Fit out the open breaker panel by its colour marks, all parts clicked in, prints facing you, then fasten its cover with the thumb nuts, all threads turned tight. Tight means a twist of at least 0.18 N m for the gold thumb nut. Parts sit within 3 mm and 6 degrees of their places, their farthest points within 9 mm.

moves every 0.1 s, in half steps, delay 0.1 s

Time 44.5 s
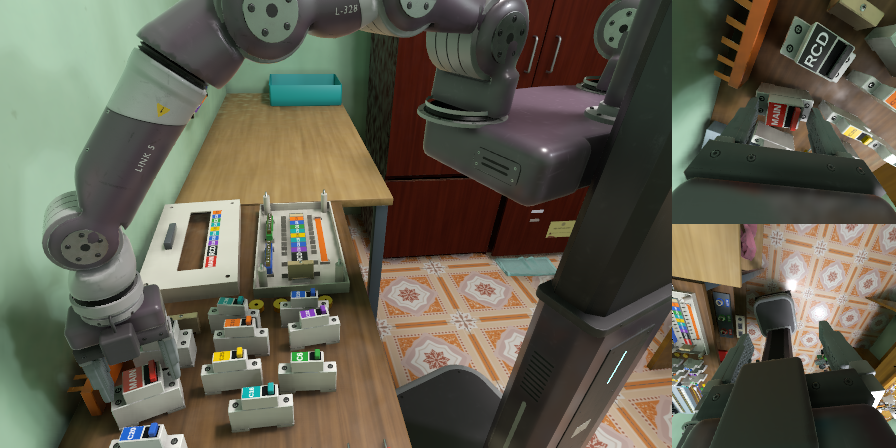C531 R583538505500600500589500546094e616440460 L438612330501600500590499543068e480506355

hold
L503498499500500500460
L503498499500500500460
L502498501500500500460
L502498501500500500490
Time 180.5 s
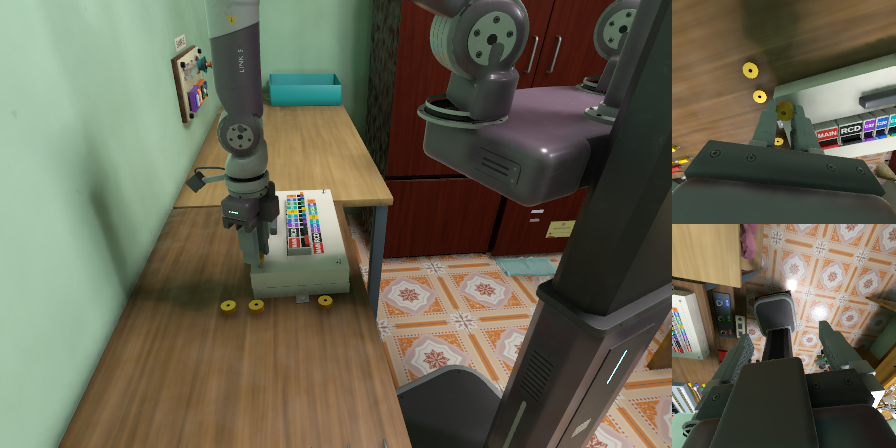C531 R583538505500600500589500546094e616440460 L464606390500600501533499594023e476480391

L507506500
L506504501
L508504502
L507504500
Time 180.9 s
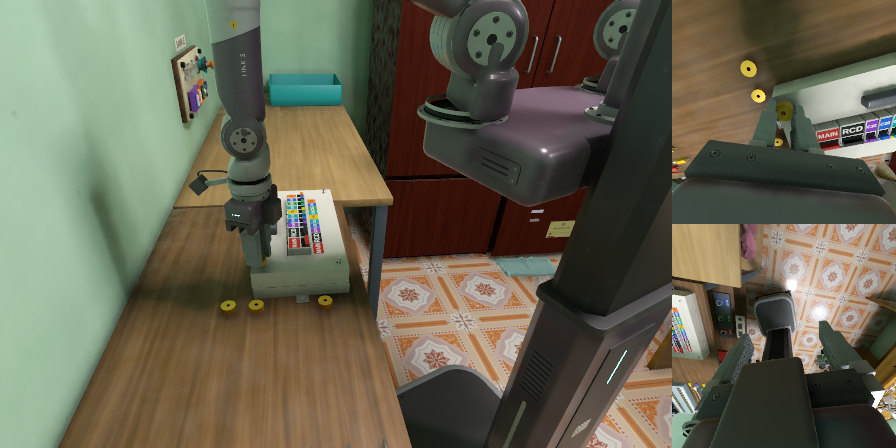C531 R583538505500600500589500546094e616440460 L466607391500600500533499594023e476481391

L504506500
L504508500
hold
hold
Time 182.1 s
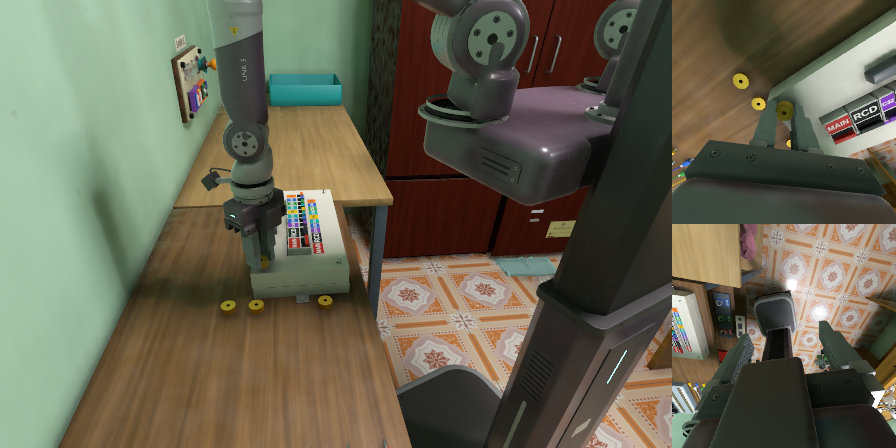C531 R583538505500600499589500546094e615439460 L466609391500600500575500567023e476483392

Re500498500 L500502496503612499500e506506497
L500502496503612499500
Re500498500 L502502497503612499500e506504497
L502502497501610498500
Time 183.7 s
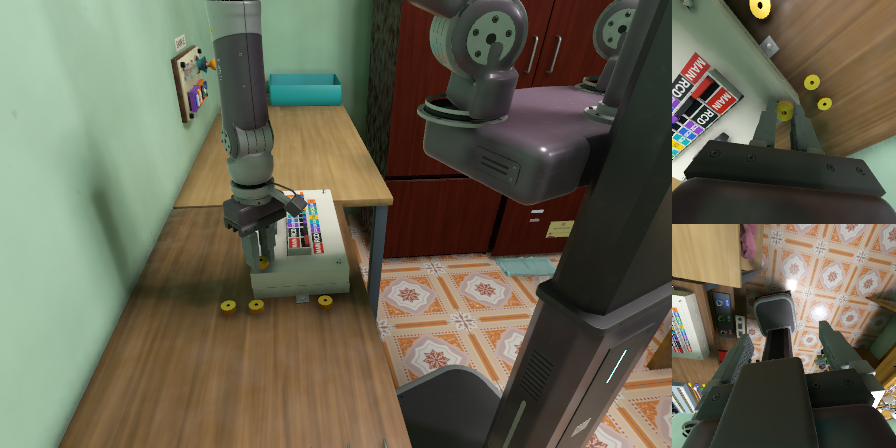C531 R583538505500600500589500546094e615439460 L466609392499600501419500442022e475483391

L502500492500610500500
L502500492500610500500
L502500492497610501500
L502500492499612502500
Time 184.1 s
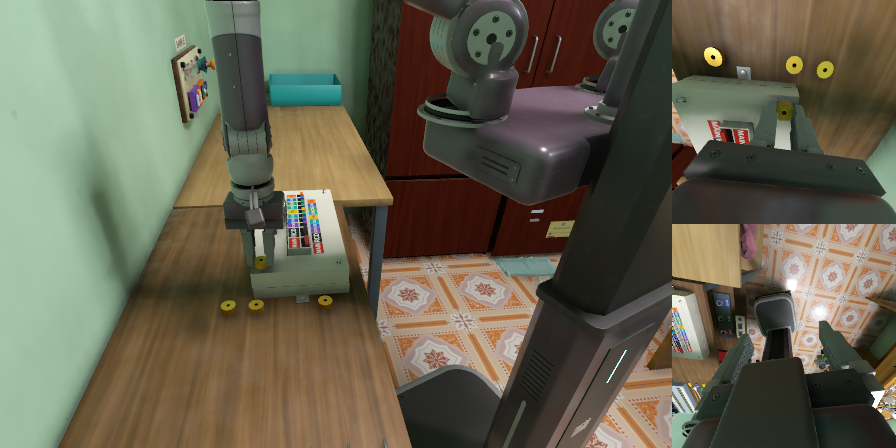C531 R583538505500600500589500546094e615439460 L466609392500600501402500518022e475483391

L502500492499612502500
L502500492499610502500
L501500491499610502500
L500500493499604502500
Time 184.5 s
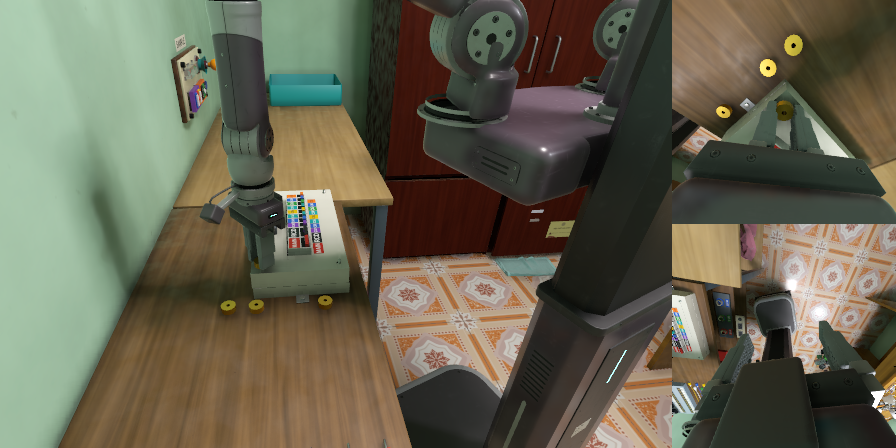C531 R583538505500600500589500546094e615439460 L466609392500600501454499589022e475483391

L500500493499566502500
L500500493500526500500
hold
hold
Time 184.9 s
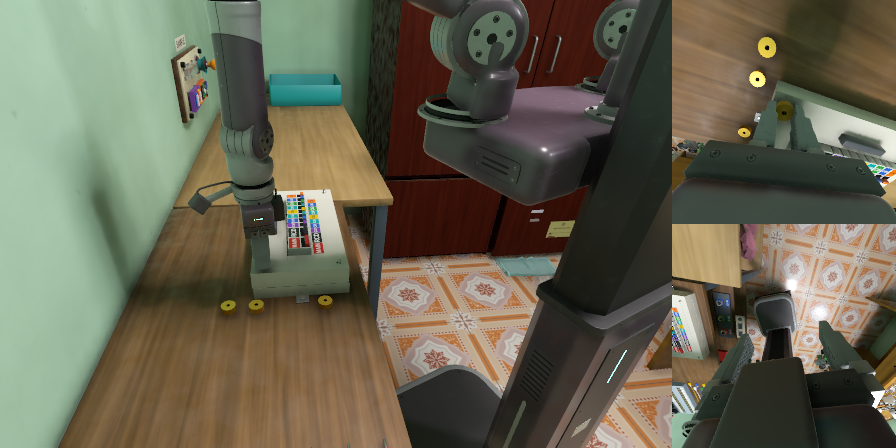C531 R583538505500600500589500546094e615439460 L466609392500600501472499596022e475483391

hold
L500500493497500501515
hold
hold
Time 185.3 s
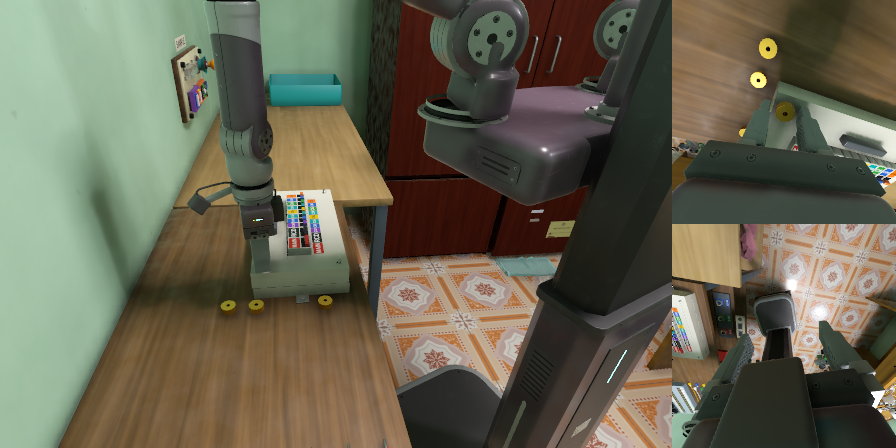C531 R583538505500600500589500546094e615439460 L466609391500600500472500596037e474483391

hold
L503498502500492500500
L503498502500456500500
L503498499499418502500
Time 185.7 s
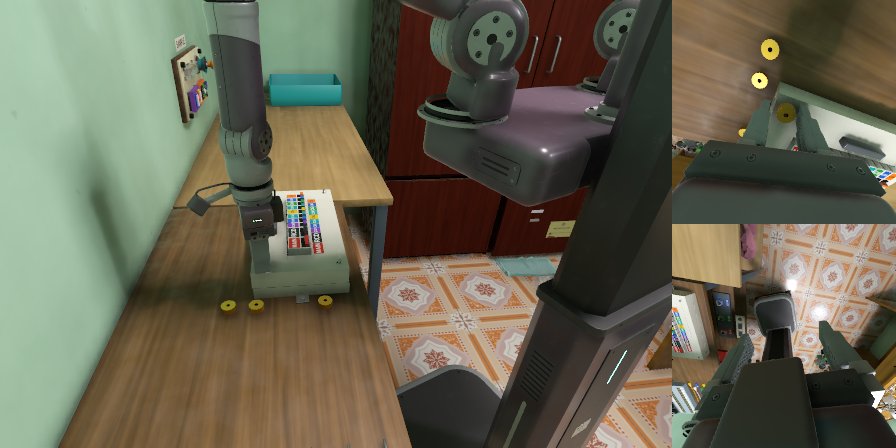C531 R583538505500600500589500546094e615439460 L466609391500600500460500592037e474483391

L501498498499398502500
L503498499500394500500
L503498499498394499500
L503498499498394499500
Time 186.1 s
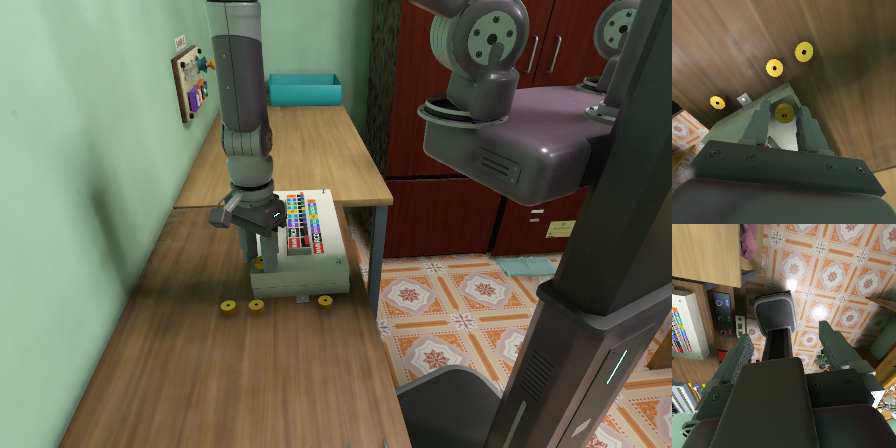C531 R583538505500600500589500546094e615439460 L466609391500600500407500537037e475483391

L503498499498396499500
L503498499499396502500
L503498499499396502500
L504498500500396500500
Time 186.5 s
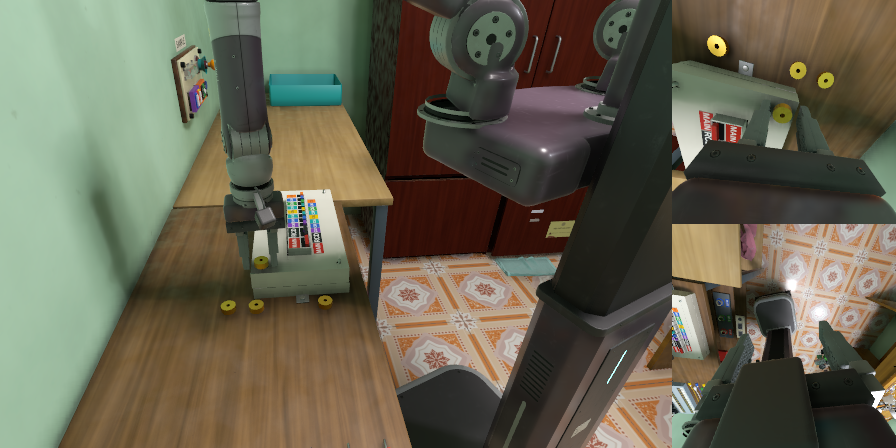C531 R583538505500600500589500546094e615439460 L465609391499600500408499462037e476483391

L504498500498394499500
L503498499498394499500
L503498499500394500500
L503498499500396500500
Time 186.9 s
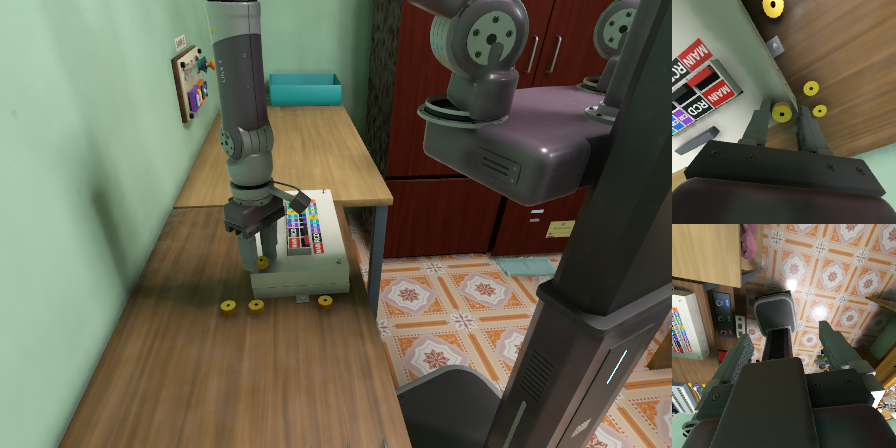C531 R583538505500600500589500546094e615439460 L466609391500600500462500407037e475483391

L503498499500396500500
L503498499498396499500
L503498499497394501500
L503500499499394502500
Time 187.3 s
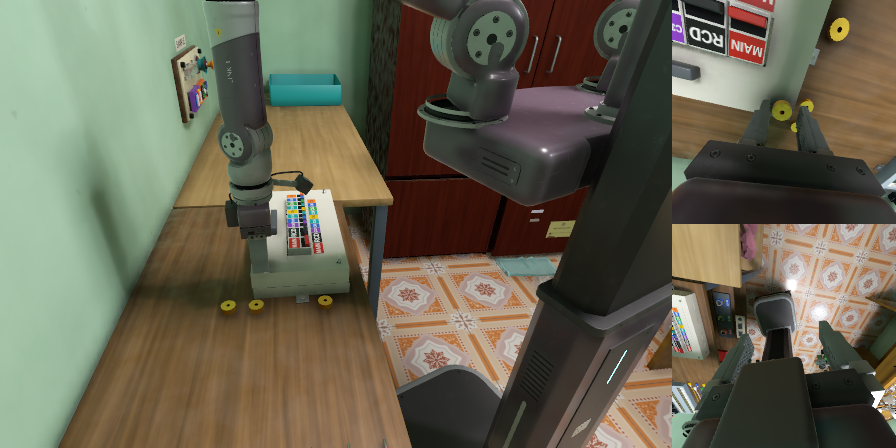C531 R583538505500600500589500546094e615439460 L466609391501600500539499408037e475483391

L503498499499394502500
L504498500500394500500
L503498499498396499500
L503498499498396499500
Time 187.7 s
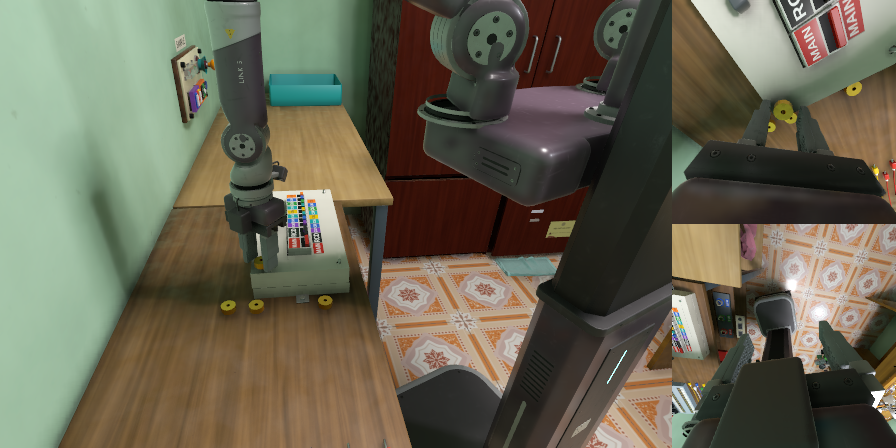C531 R583538505500600500589500546094e615439460 L466609391501600500593499462037e475483391

Re499500502 L503498499497396501500e507502500
L503498499497396501500
L501498498497394501500
L501498498498394499500
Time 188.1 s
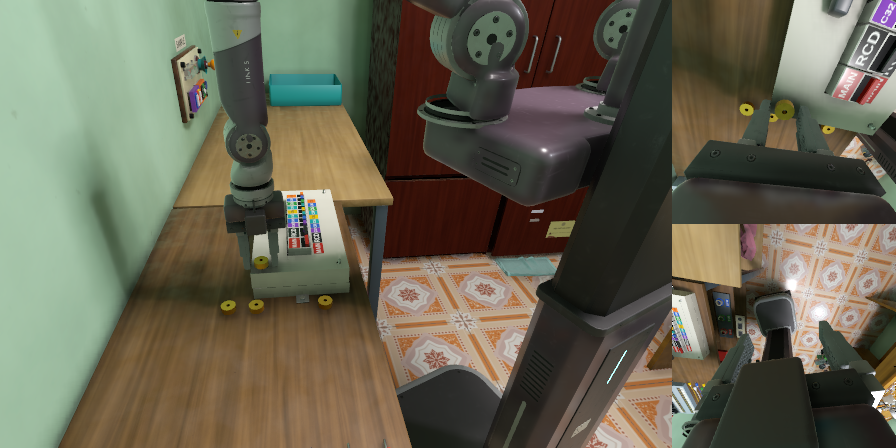C531 R583538505500600500589500546094e615439460 L466609391500600500588500548037e475483391

L502498501500396500500
L502498501499402502500
L503498499499438502500
L503498499500478500500
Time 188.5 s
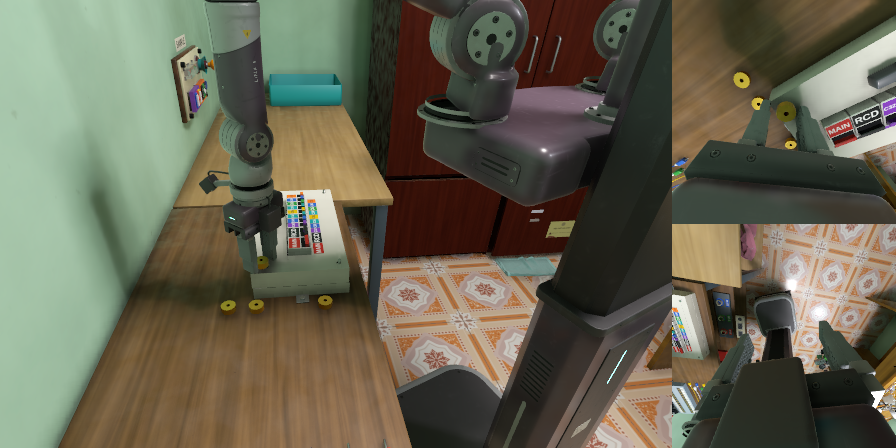C531 R583538505500600500589500546094e615439460 L466609391500600500549500587037e475483391

hold
L503498499
L503498499500500500462
hold
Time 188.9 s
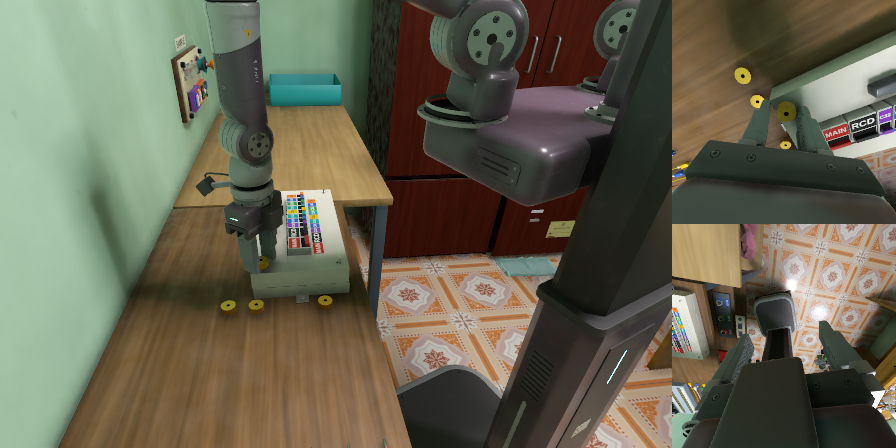C531 R583538505500600500589500546094e615439460 L466609391501600501548499588024e475483391

hold
hold
L500498496499508502500
L500498496499544502500
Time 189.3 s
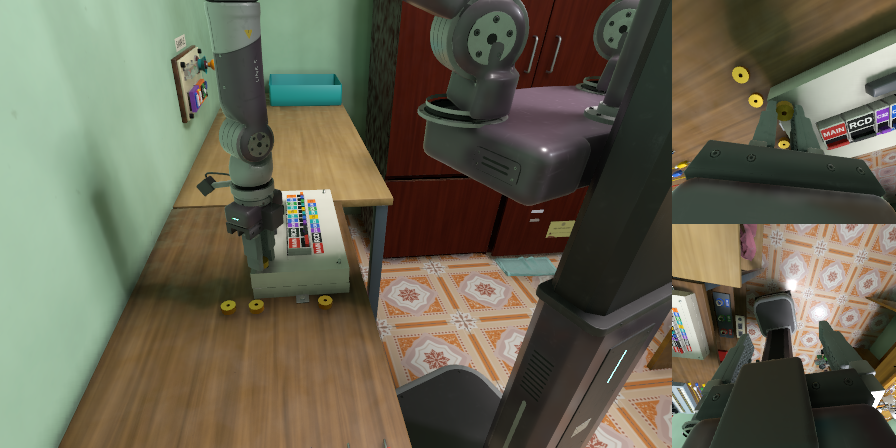C531 R583538505500600500589500546094e615439460 L466609391501600501550499587022e475483391

L500498496499584502500
L500498496501602503500
L500498496502608501500
L500498496502608501500
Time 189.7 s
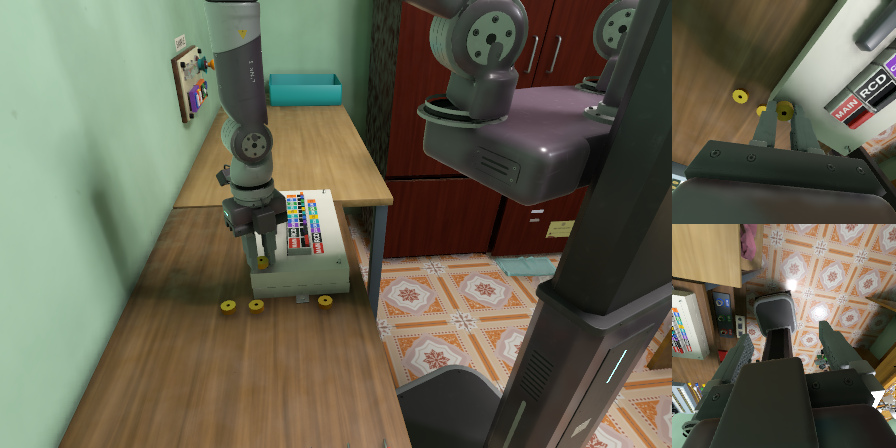C531 R583538505500600500589500546094e615439460 L466609391501600500593499537022e475483391

L502498497502608501500
L502498497502608501500
L502496497502608501500
L502496497502608501500
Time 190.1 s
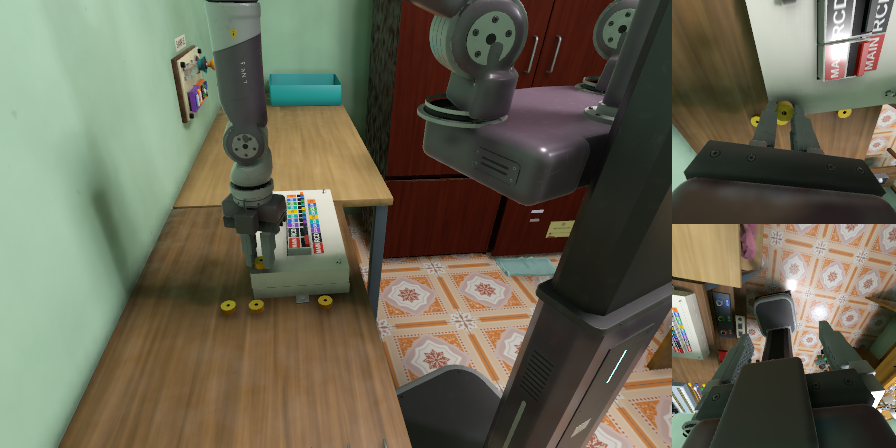C531 R583538505500600500589500546094e615439460 L466609391501600500592499461022e475483391

L502496497502608501500
L503496495502608501500
L503496495502608501500
L505496496500608500500
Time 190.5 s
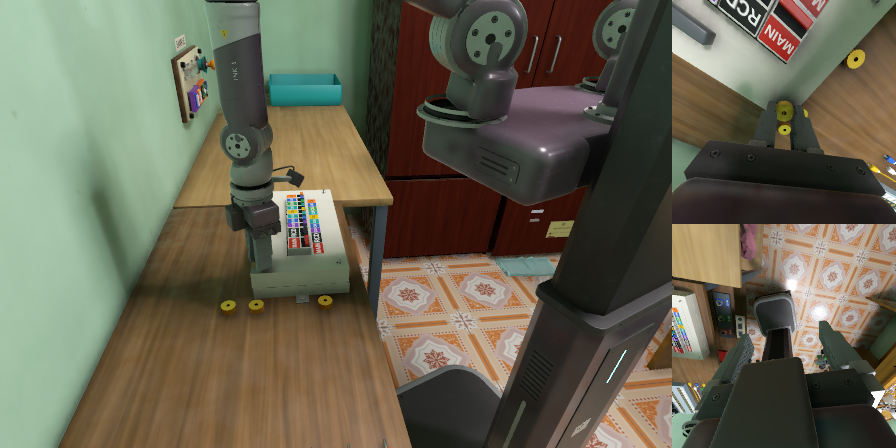C531 R583538505500600500589500546094e615439460 L466609391500600500538500407022e475483391

L505496496500608500500
L506496494500608500500
L504496493501608498500
L504496493501608498500
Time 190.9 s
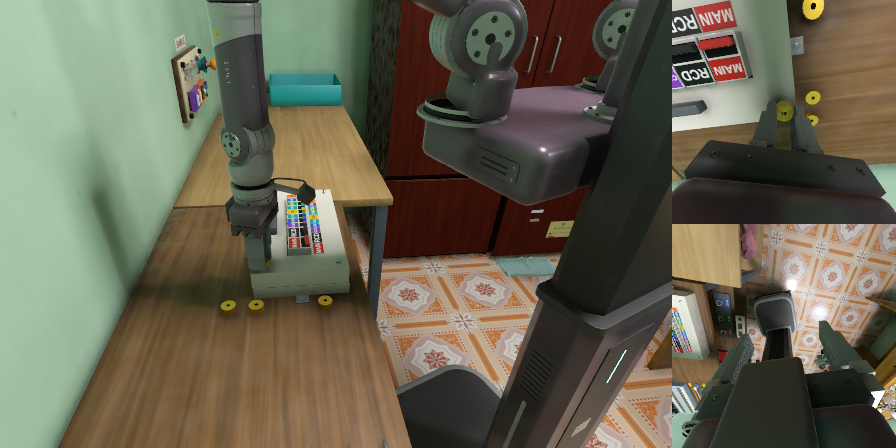C531 R583538505500600500589500546094e615439460 L465609392499600500461500408022e475483391

L504496493500606500500
L504496493499608502500
L504496493499608502500
L502496492498608499500
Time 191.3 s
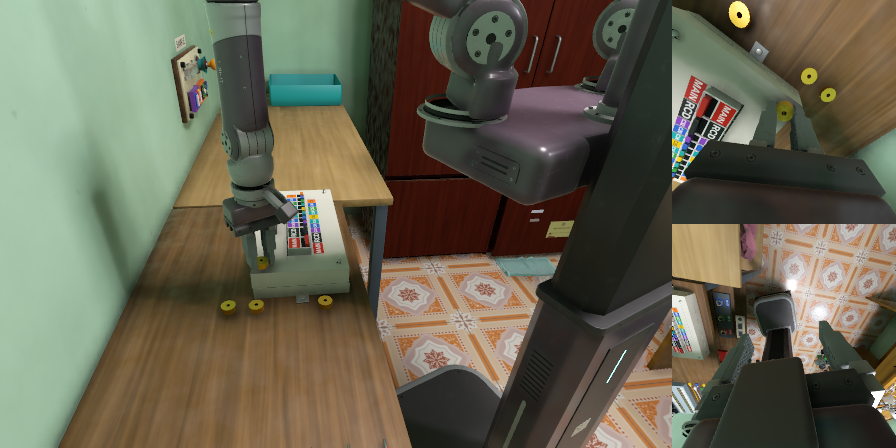C531 R583538505500600500589500546094e615439460 L466609392499600501408500462022e475483391

L502496492498606499500
L502496492499608502500
L502496492499608502500
L502496492499608502500
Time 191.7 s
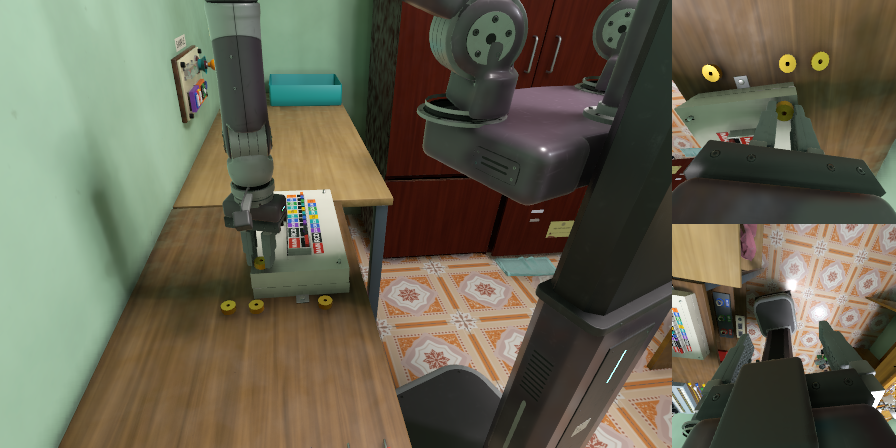C531 R583538505500600500589500546094e615439460 L466609392500600501407500538022e475483391

L501496491499608502500
L501496491499608502500
L501496491499600502500
L500496493499564502500
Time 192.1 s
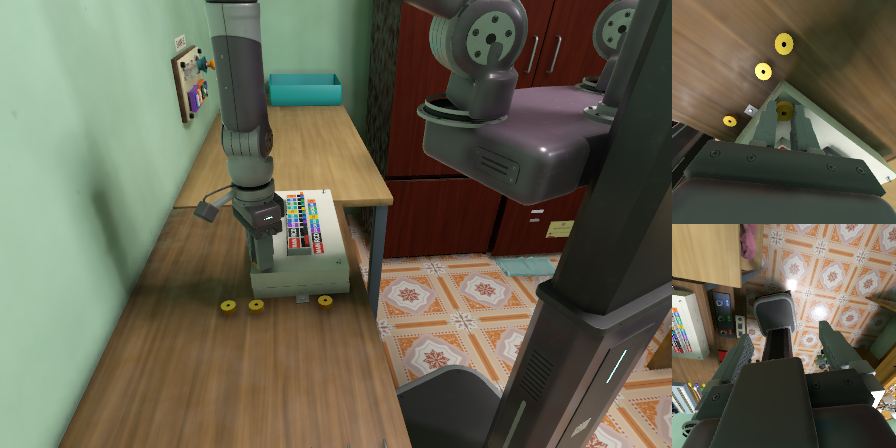C531 R583538505500600500589500546094e615439460 L466609392500600501459500591022e475483391

hold
L500496493499506502500
hold
L500496493499500502515
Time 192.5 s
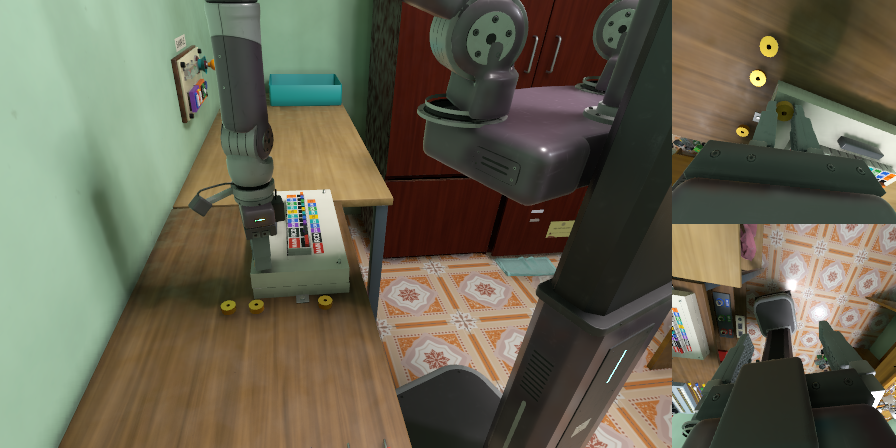C531 R583538505500600500589500546094e615439460 L466609392500600501469500595022e475483391

hold
hold
hold
L502498501500494500500
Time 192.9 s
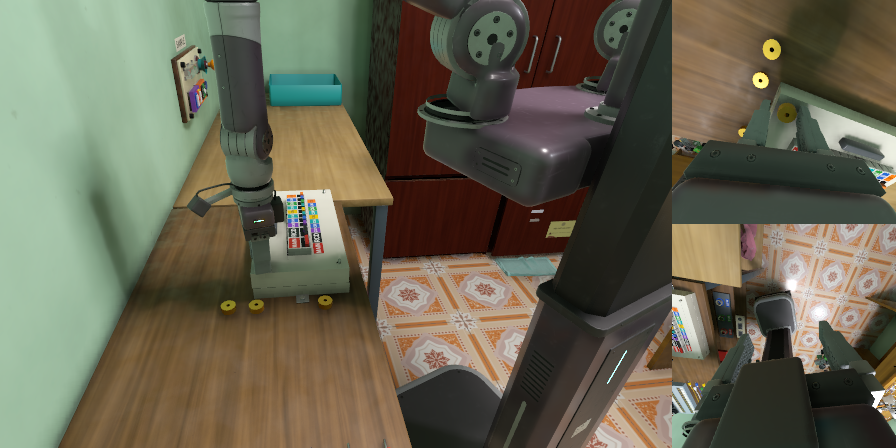C531 R583538504500600500589500546094e615439460 L466609390500600500468500595037e475483391

L502498501500458500500
L502498501500418500500
L503498499499398502500
L503498499497394501500
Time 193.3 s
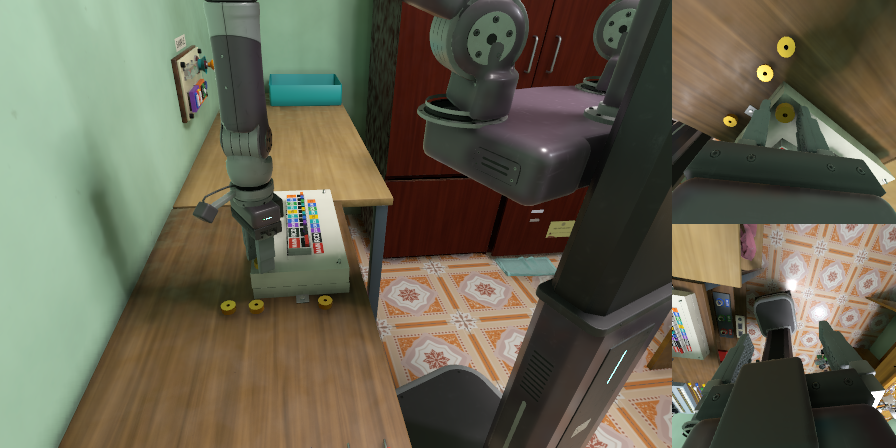C531 R583538505500600500589500546094e615439460 L466609391500600500427499568037e475483391

L503496499498394499500
L503498499500394500500
L503500499500394500500
L503498499498396499500
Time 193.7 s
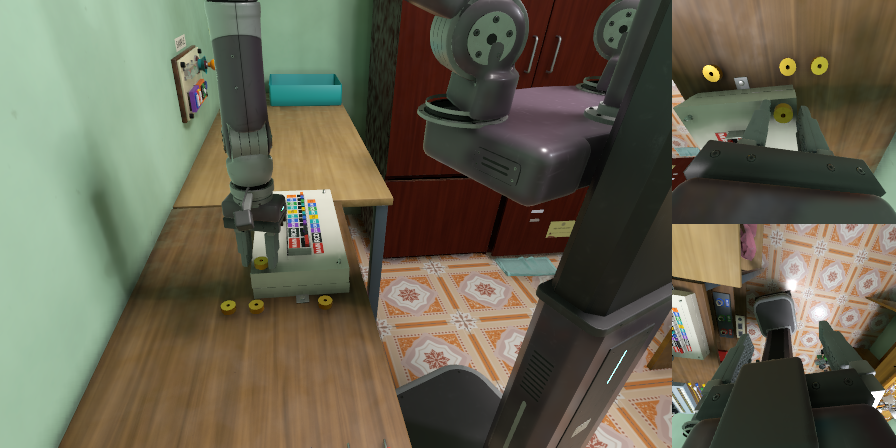C531 R583538505500600500589500546094e615439460 L465609391500600500400500496037e475483391

L504498500498394499500
L504498500500394500500
L503498499499396502500
L503498499497396501500
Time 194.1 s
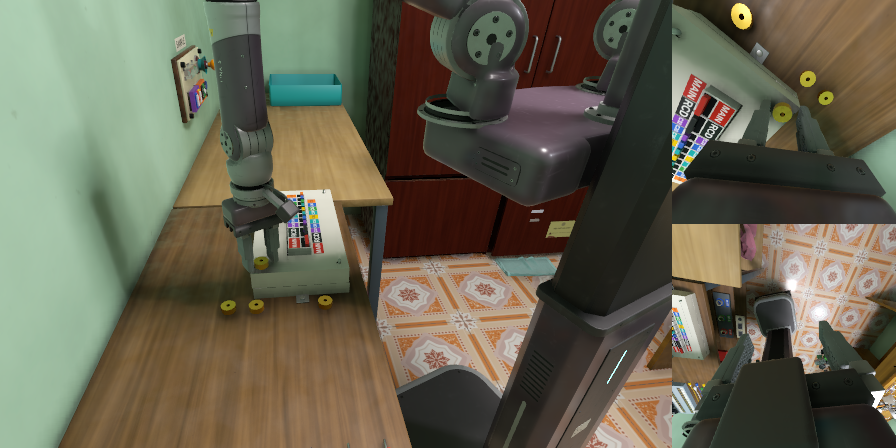C531 R583538505500600500589500546094e615439460 L466609391500600500432500427037e475483391

L503498499500396500500
L503498499500394500500
L504498498500394500500
L504498500500396500500
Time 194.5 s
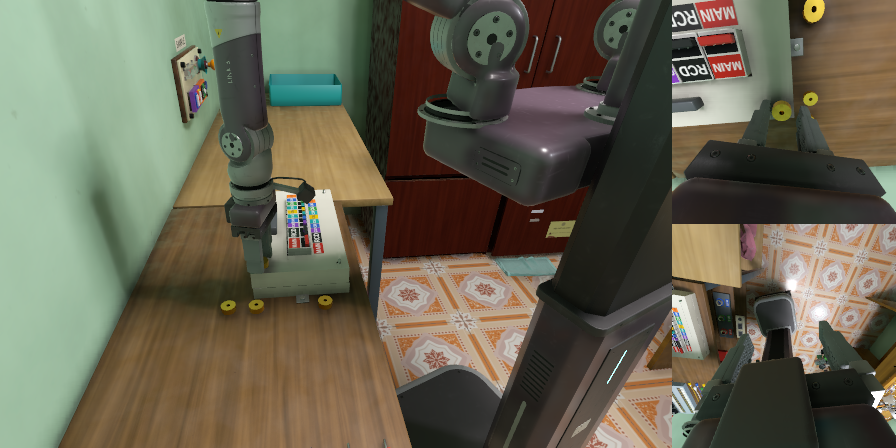C531 R583538505500600500589500546094e615439460 L466609391500600500504500400037e475483391

L504498500498396499500
Re500498500 L504498500498394499500e509502501
L503498499499394502500
L503498499499396502500
